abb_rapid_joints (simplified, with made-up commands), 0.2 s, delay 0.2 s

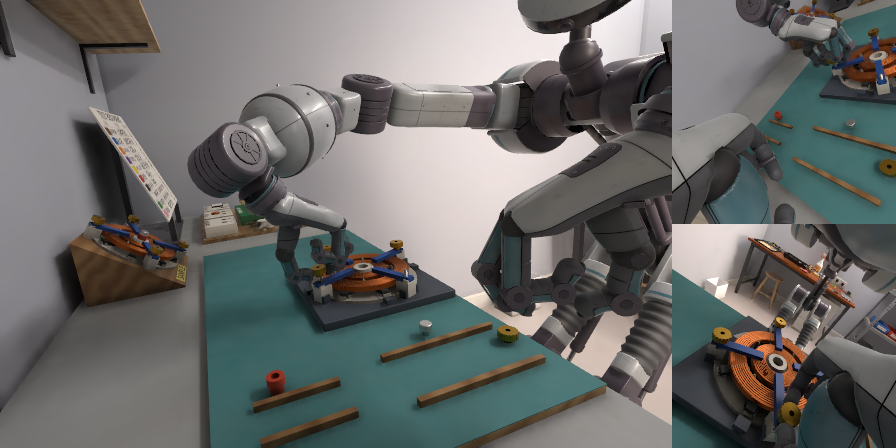R joints 129 2 -112 51 134 -110 -136, 771 46 68, -4 -5 -100, -100 -7 5, 9, tips 24 37 132, 26 77 134, 9 55 78. L joints 150 84 -115 118 91 -54 4, 642 390 125, 0 0 -100, -86 51 0, 17, tips 24 -32 133, 26 -84 135, 9 -54 93. Torso joints 363. Base. Camera 923 626 313, -30 -92 -25, -94 33 -9
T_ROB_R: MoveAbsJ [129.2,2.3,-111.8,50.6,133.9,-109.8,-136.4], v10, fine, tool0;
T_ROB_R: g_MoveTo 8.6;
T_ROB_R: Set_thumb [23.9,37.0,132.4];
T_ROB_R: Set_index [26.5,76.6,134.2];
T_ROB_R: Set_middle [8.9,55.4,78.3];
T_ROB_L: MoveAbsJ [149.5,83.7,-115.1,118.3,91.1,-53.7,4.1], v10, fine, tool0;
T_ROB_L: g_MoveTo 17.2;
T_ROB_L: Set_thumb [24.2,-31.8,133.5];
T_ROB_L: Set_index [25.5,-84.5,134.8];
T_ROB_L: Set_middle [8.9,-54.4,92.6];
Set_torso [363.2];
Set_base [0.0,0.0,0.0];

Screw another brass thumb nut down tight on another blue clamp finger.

T_ROB_R: MoveAbsJ [130.2,17.3,-110.3,66.2,145.5,-77.4,-91.3], v400, fine, tool0;
T_ROB_R: g_MoveTo 0.0;
T_ROB_R: Set_thumb [25.2,46.1,129.6];
T_ROB_R: Set_index [27.3,68.0,131.0];
T_ROB_R: Set_middle [8.9,55.4,78.2];
T_ROB_L: MoveAbsJ [149.4,83.6,-115.2,118.2,91.1,-53.6,4.1], v10, fine, tool0;
T_ROB_L: g_MoveTo 17.0;
T_ROB_L: Set_thumb [24.6,-31.6,133.5];
T_ROB_L: Set_index [25.5,-84.6,134.9];
T_ROB_L: Set_middle [8.9,-54.2,92.0];
Set_torso [364.7];
